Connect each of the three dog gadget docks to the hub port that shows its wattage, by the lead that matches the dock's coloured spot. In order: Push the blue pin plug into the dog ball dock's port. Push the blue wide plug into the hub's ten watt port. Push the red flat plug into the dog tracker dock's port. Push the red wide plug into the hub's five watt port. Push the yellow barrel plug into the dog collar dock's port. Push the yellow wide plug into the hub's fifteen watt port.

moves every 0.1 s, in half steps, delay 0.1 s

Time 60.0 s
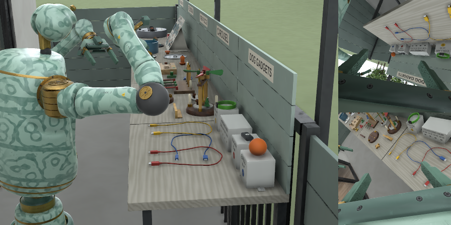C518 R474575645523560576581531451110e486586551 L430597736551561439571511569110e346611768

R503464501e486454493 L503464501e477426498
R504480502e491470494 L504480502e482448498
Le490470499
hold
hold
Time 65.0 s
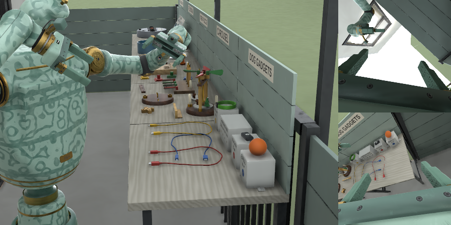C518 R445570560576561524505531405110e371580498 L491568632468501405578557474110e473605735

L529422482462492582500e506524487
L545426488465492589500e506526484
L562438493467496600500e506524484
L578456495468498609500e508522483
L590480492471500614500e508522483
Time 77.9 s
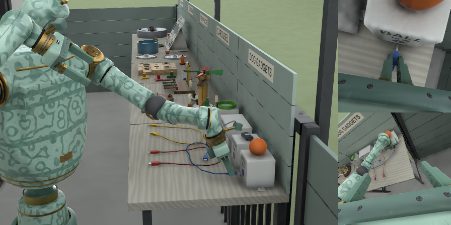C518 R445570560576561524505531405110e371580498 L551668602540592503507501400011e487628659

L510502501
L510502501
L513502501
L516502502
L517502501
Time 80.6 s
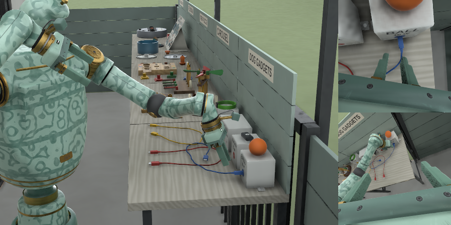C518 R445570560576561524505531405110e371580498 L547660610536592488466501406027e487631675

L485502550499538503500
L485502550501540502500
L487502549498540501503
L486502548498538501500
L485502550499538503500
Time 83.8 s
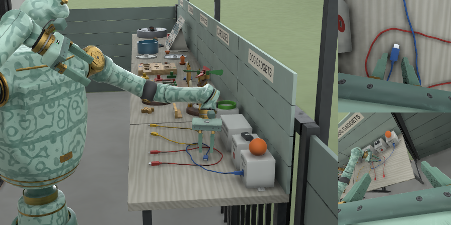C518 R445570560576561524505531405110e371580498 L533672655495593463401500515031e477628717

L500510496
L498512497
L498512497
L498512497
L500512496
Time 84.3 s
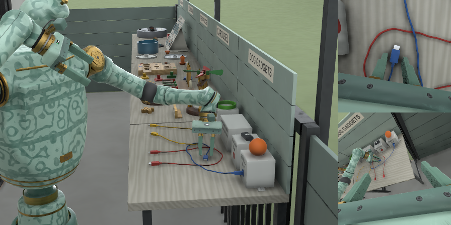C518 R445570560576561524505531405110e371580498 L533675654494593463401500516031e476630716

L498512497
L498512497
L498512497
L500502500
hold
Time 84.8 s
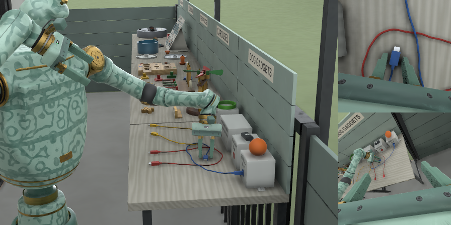C518 R445570560576560524505531405110e371580498 L533676653495593463401501516031e476630715

hold
hold
hold
hold
L498502501500500500469
hold
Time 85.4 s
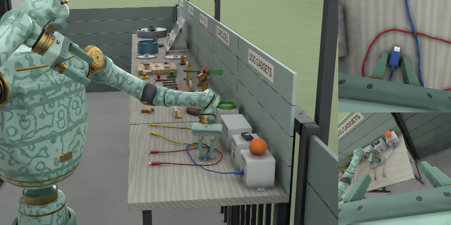C518 R445570560576561524505531405110e371580498 L533676653494593463401500516017e476630715

hold
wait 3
L501492502500494500500
L500484504500488500500
L501476509500478500500
L501470513500470500500
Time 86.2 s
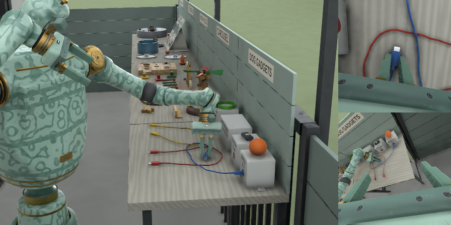C518 R445570560576561524505531405110e371580498 L533674654496593463400500510017e476628718

L502470518500464500500
L502472522500462500500
L502480525500462500500
L503486527500460500500
L503492531502460499500
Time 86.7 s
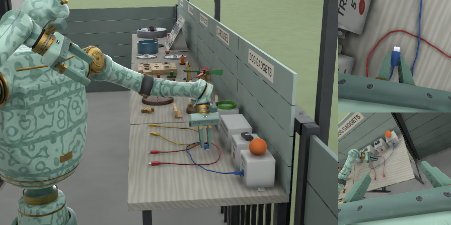C518 R445570560576561524505531405110e371580498 L534667660509593464403500476017e473622727

L503496534503462501500e485480529
L504500536501464502500e484480527
L505502537500462500500e484478527
L505502537502462499500e484476527
L502504537502462499500e486476523
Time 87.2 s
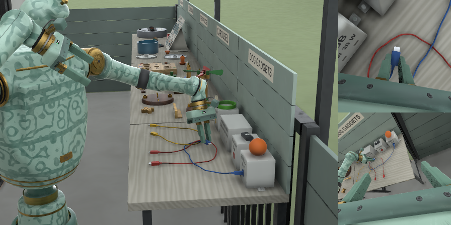C518 R445570560576561524505531405110e371580498 L535666669521593470418500443017e468617734

L502502537502462499500e486474523
L502502537500462500500
L505502537500462500500
L505504537502460499500
L502504537502460499500
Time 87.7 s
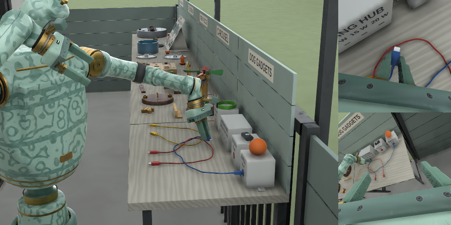C518 R445570560576561524505531405110e371580498 L536666679530593479443500418017e465611739

L503502538502462499500e490486511
L505502537500462500500
L505504537500462500500
L506504534503462501500
L511504531502462499500
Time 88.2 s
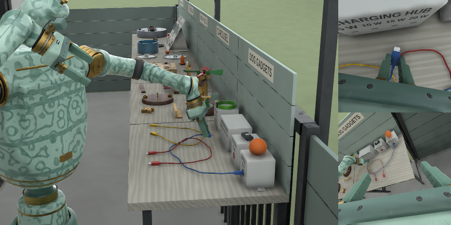C518 R445570560576561524505531405110e371580498 L537666689536593491476500403017e463608741

L517506527502462499500
L521508522502464499500
L523508514502474499500
L518508505500484500500
L510504501
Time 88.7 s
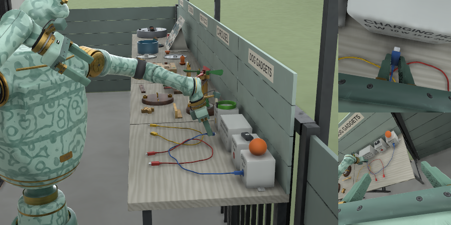C518 R445570560576561524505531405110e371580498 L542668694537593503506501400017e466610738

L503502501500498500500
hold
hold
L504504500
L510506501498500501500
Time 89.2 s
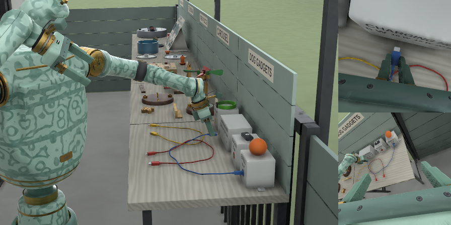C518 R445570560576561524505531405110e371580498 L543668694536593503508500400017e467611738

L513506501
L513504501
L513502501
L511502502
L510502501
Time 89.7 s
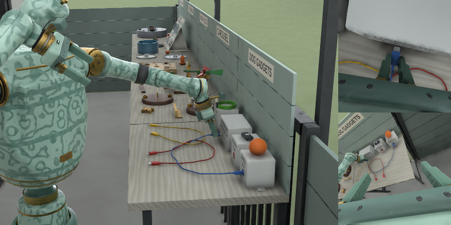C518 R445570560576561524505531405110e371580498 L547669695536593503508500400017e468614736

L510502501
L512502500
L513502501
L517502501
L520502501
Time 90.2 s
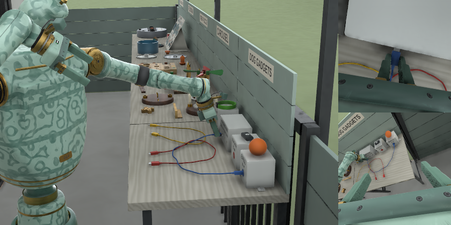C518 R444570560576560524505531405110e371580498 L548669695535594503508500400017e469616734

L523502502
L525502503
L525502503
hold
hold
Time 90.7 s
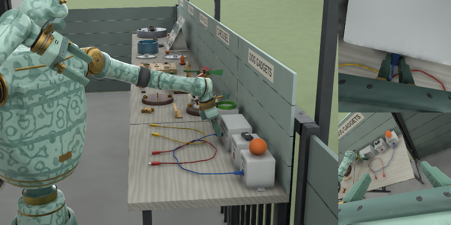C518 R444569560576560524505531405110e371580498 L550669695534594502508500400017e470617732

L508502502501500497500
L500502500500500500513
hold
L499502498
hold
L498498501
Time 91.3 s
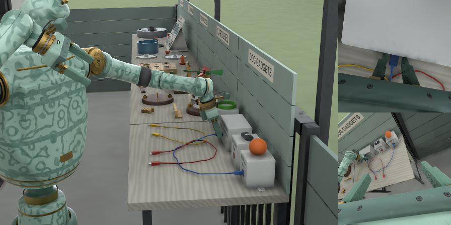C518 R445570560576561524505531405110e371580498 L550669695533594502507500400030e470616733

L496490500500502500500
L488480500500508500500
L481476500500518500500
L476478499498528501500
L473482496498536501500
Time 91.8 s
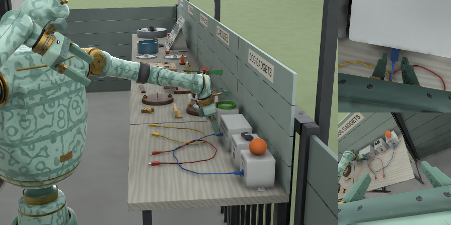C518 R445570560576561524505531405110e371580498 L547664695534594499498500400030e468609738

L471488492499538503500e484468523
L472494490499538503500e482490516
L472496490498538501500e480506513
L472498490500538500500e478516510
L472500490501538502500
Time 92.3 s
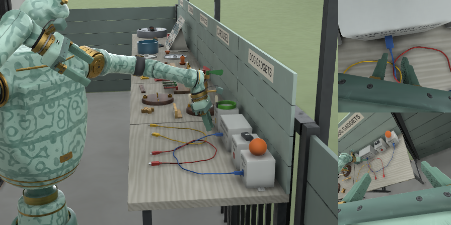C518 R445570560576561524505531405110e371580498 L539661693531594487464499407030e463607742

L471502488499538503500
L470502486498538501500
L470502486500538500500
L470502486501538502500
L471502485499538503500
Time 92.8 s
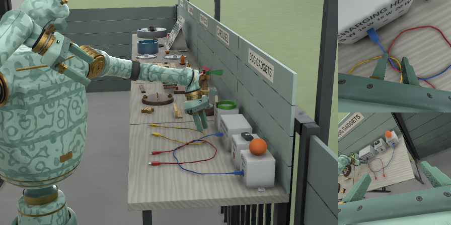C518 R445570560576561524505531405110e371580498 L531661689524594478433500425030e458612743

L470502486499538503500
L470502486500538500500
L471502488500536500500
L470502486500536500500
L470502486501538502500
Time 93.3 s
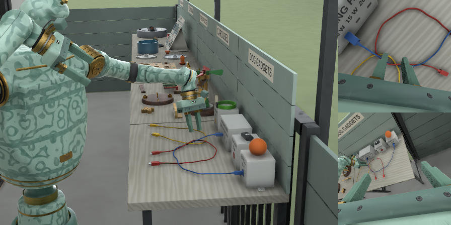C518 R445570560576561524505531405110e371580498 L523661686515595472412500453030e456614743

L472502487501538502500
L472502487498538501500
L470502486498538501500
L470502486500538500500e502502499
L471502488501538502500e507502496
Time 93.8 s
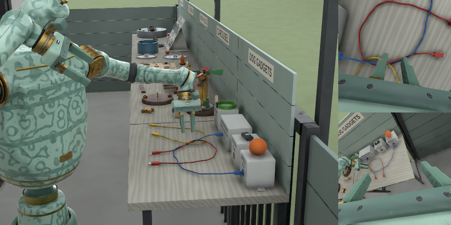C518 R445570560576561524505531405110e371580498 L516661682504595469401500487030e456614743

L471502488501538502500e506496498
L471502488500538500500
L470502486500536500500
L471504485500538500500
L472506487500538500500
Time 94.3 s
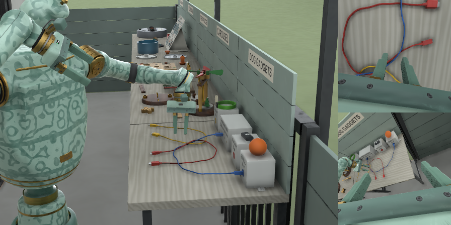C518 R445570560576561524505531405110e371580498 L508661678494595470402500522030e458613743

L472506490498538501500
L471506488498538501500
L472510487501538502500
L472512487500538500500
L474512489500538500500e510502493
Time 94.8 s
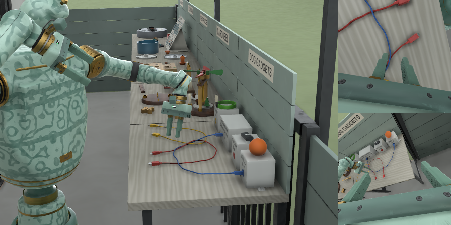C518 R445570560576561524505531405110e371580498 L500663675483595475417500555030e460612742

L474512489500536500500
L474514489500536500500
L474514489500538500500
L474514489500538500500
L474514489500538500500
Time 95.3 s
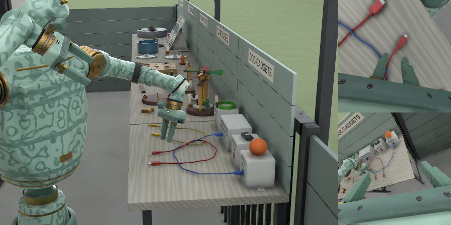C518 R445570560576561524505531405110e371580498 L493666672476595482441500581030e463613739

L474516489500536500500
L476514489500532500500
L483510492500524500500
L488506496500516500500
L494504499
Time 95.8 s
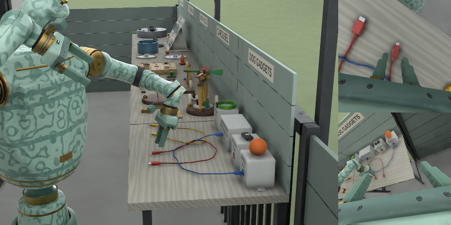C518 R445570560576561524505531405110e371580498 L488669669473596490466500594030e465617736

L497504499498502501500
hold
hold
hold
L498506501
L497510499
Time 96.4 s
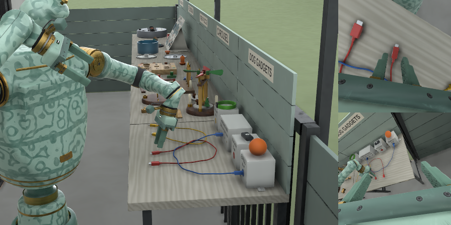C518 R445570560576561524505531405110e371580498 L487669669472596490468500595030e465617736

L497512499e496510498
L497512499500500500497
L498512501
L498510501
L498510501
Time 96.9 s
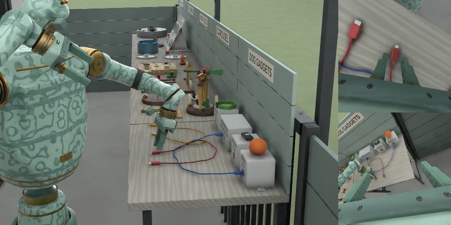C518 R445570560576561524505531405110e371580498 L487672669472595490468500595030e464620736

L497512499500500500496
L497512499
L497512499
L496512500
L496512500
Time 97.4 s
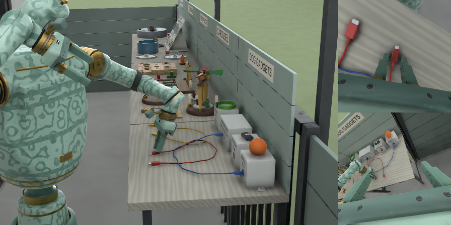C518 R445570560576561524505531405110e371580498 L486675668472595490468500595026e463622736

L496512498
L496512498
L497512499
L496512500
L496512500
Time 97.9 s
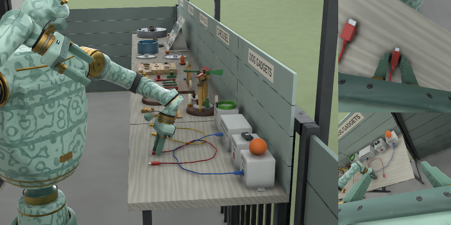C518 R445570560576561524505531405110e371580498 L485677668472595490468500595026e462623735

L500502500
hold
hold
L498502501
hold
hold
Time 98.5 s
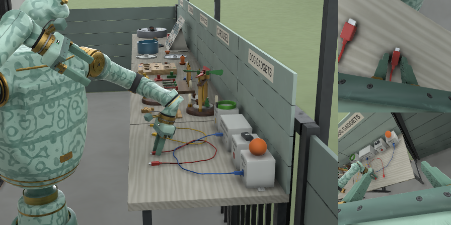C518 R445570560576561524505531405110e371580498 L485677668472596490468500595026e462623735

L498502501500500500474
hold
hold
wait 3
L502494499500494500500
L505486497500488500500
